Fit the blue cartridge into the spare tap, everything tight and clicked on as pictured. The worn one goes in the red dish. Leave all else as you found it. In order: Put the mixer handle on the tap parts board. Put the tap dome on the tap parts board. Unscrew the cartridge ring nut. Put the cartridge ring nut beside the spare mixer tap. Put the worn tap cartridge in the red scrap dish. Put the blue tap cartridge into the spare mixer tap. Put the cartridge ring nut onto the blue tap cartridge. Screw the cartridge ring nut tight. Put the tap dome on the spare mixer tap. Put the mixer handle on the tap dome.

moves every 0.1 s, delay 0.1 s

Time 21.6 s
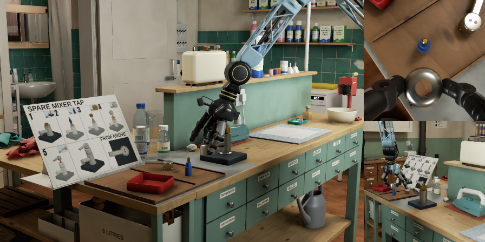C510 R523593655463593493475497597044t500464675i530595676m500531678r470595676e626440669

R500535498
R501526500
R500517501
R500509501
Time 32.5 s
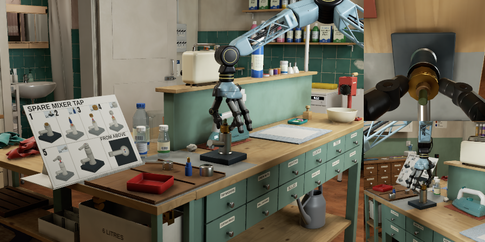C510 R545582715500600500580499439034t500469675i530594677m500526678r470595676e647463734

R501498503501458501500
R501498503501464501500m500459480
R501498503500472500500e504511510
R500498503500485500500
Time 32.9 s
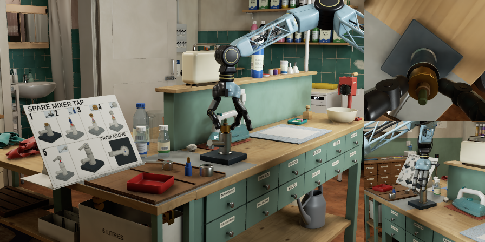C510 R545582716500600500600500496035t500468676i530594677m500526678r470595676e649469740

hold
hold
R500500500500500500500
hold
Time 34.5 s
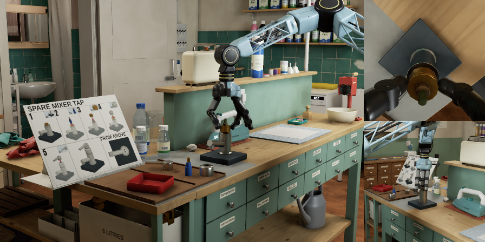C510 R545582716500600500600500505038t500466676i530594677m500528678r470595676e650471740

R500500499500535501500t500498500m500501500
R500500499500542501500t500494500i500506497m500506500r500505497e497486488
R500499498500544500500t500492500i500517491m500510500r500516492
R500500499500544500500t500495500i500520488m500510499r500517491
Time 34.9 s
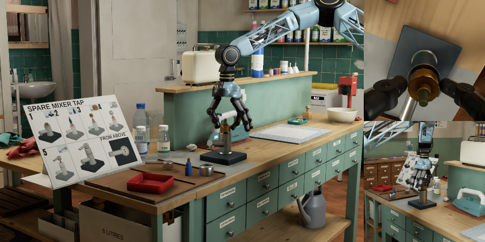C510 R545582716500600500590500457043t500464676i530595676m500531678r470596675e649465736

R500500500500544500500t500498500i500516490m500505500r500516490
R500499499500544500500i500514489m500501500r500514490
R499499500500545500500i500510492m500499500r500511491e495488485
R499499500500545500500i500507494r500508494
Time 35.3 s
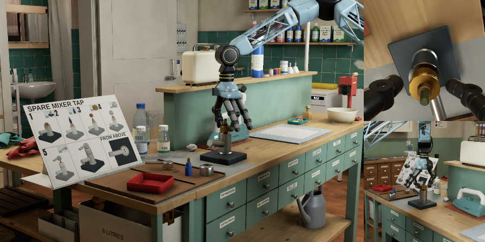C510 R545582716500600500544500410056t500460676i530617663m500539678r470617664e646459729

R500500500500546501500i500504497m500499500
R500500500500546501500
R500500499500546500500r500501499
R499499500500546500500
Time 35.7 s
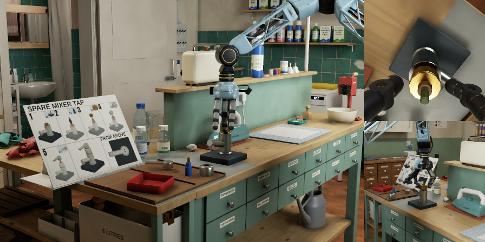C510 R544582716500600500476500403055t500460676i530625657m500538678r470624658e643453721

R499500500500546500500
R500499500500546500500e494492483
R500500500500546500500
R500500501500547500500
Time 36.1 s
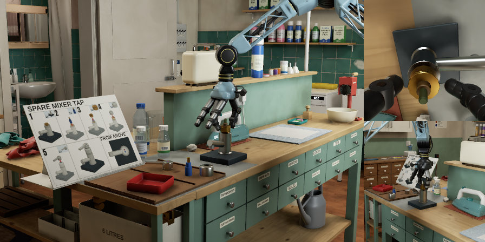C510 R544582716500600500419500442055t500460676i530625657m500538678r470624657e640449713

R500499500500547500500
R500499500500548500500
R501499501500548500500
R501500500500548500500
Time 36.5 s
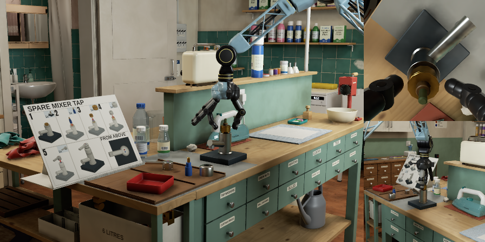C510 R544582716500600500401500510055t500460676i530625657m500538678r470624657e637445704

R501500500501548500500
R500500500501549500500e494495482
R501500500500549500500
R502500501500548500500
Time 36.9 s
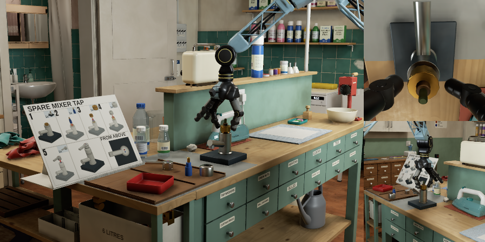C510 R544582716500600500434500575055t500460676i530625657m500538678r470624657e634443695

R501500500501548500500
R500500499501548500500
R501500500500548500500
R501500500500548500500
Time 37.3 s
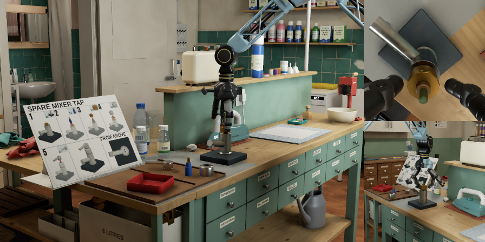C510 R544582716500600500501500600055t500460676i530625657m500538678r470624657e631442687

R501499499501549500500
R500500499501549500500
R501500500501548500500
R501500500500548500500
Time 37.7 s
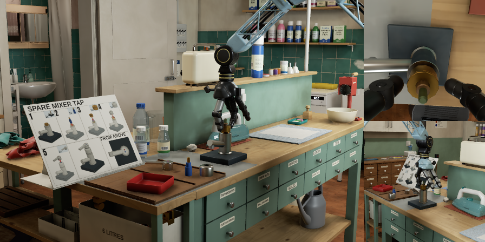C510 R545582716500600500569500572055t500460676i530625657m500538678r470624657e627442678

R501500499500548500500e493502482
R500500499501548500500
R500500499501544499500
R500500499500536499500
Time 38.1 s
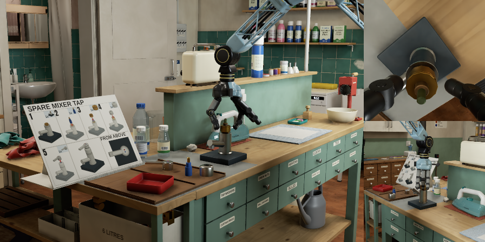C510 R545582716500600500600500507055t500460676i530625657m500538678r470624657e624442669

R500501500500525500500
R501500501500512500500
hold
R500500500
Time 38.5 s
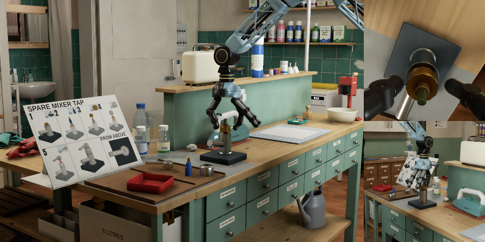C510 R545582716500600500595500468055t500460676i530625657m500538678r470624657e622444664

hold
Rt500503500m500497500
Rt500505500m500495500
Rm500495500
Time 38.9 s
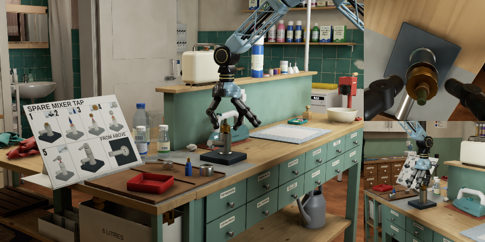C510 R545582716500600500595500469054t500460676i530625657m500537678r470624657e622444664

Rt500505500m500495500
Rt500505500m500495500
Rt500499500m500495500
Rt500499500m500495500
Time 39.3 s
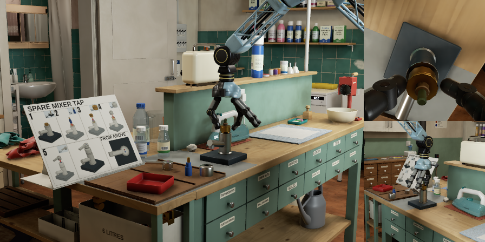C510 R545582716500600500595500469043t500465676i530625657m500531678r470624657e622444664

Rm500495500
Rm500495500
Rt500504499m500495499
Rt500513497i500497503m500484494r500494505
Rt500521494i500493506m500473489r500493506
R500499500500494500500t500522493i500491507m500470487r500492506
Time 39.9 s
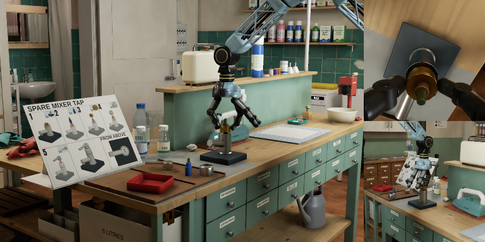C510 R545582716500600500595500469038t500465676i530624658m500526678r470623658e622444664

R500499500500483500500t500522493i500492506m500469487r500492506
R500499500500471500500i500492506r500492506
R501499500500460500500i500492505r500492505e509495519
R501499501500453501500i500492505r500492505
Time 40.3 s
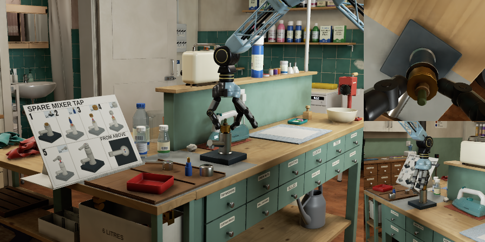C510 R545582716500600500600500492036t500466675i530614666m500525678r470613666e623443667

R500499501499450501500i500492505r500492505
R500499500500450500500i500492505r500492505
R500499500500451500500i500492505r500492505
R500498500499451500500r500493504
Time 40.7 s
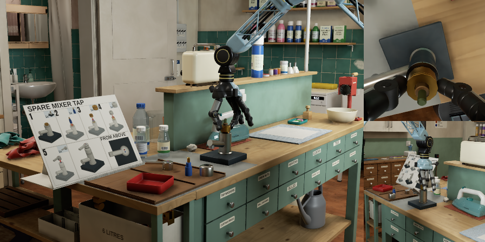C510 R545582717500600500579500561036t500467675i530604672m500526678r470603672e626442676

R500498500499451500500
R501499500499451500500
R501498499500451500500
R501498499499450500500e510501523
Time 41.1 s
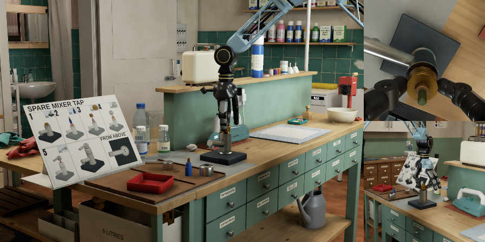C510 R544582717500600500517500598036t500467675i530599675m500526678r470597676e630442684

R501498499499450500500
R501498500499451500500
R501498500499451500500
R501498500499451500500
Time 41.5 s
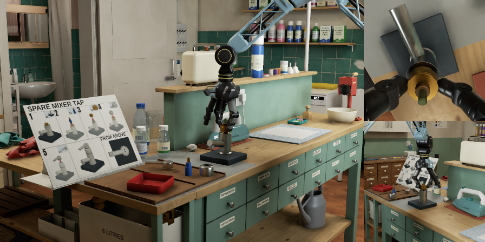C510 R544582716500600501445500584036t500467675i530598675m500526678r470597676e633443693

R501498500499451500500
R501498500500451499500e509506524
R501498500500452499500
R501498500500452499500
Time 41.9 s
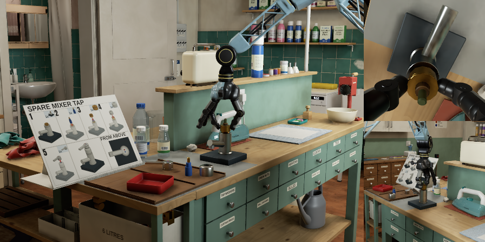C510 R544582716500600500403500525036t500467675i530598675m500526678r470597676e636445702

R501498500500453500500
R501498501499453499500
R501498501500453499500
R501498501500453499500
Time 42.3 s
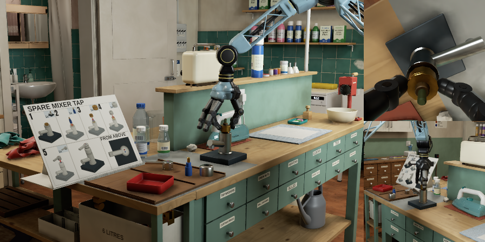C510 R544582715500600500411500455036t500467675i530598675m500526678r470597676e640448711

R501498501500454500500e508511521
R501498501500454500500
R501498501500453500500
R501498501501454499500
